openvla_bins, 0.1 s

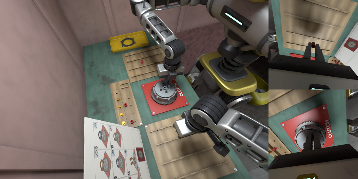R 171 -38 640, 9 54 84, 99 -16 0, 6. L 195 163 467, 9 54 84, -96 27 -7, 14. Base. Camera 599, -9 -54 -84

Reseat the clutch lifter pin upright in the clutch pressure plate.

128 126 127 128 128 128 0 128 128 128 128 128 128 18 128 128 128
